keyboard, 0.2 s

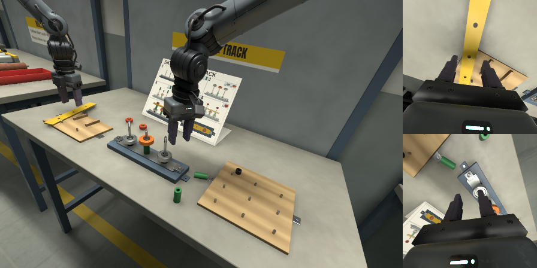R -26 283 463, -4 100 6, -82 0 -58, 38. L -522 349 763, 0 100 0, 98 0 -19, 56. Base. Camera 1255, 7 49 87, 99 -14 0

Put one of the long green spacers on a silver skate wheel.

R> d13 f10 s3 i1 q8 j1
